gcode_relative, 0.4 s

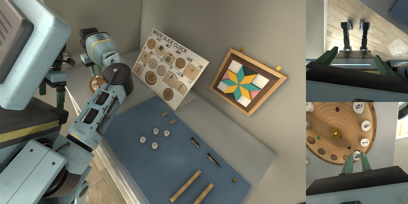R 583 19 84, 0 0 -100, -89 45 0, 23. L 285 -26 176, -38 1 -93, -22 -97 8, 110. Base. Camera 62 -487 624, 66 20 -73, 41 -91 12

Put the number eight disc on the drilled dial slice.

T1 G91 G1 X-0.1 Y-0.3 Z-3.7 A0.0 B0.0 C0.0 S0.0
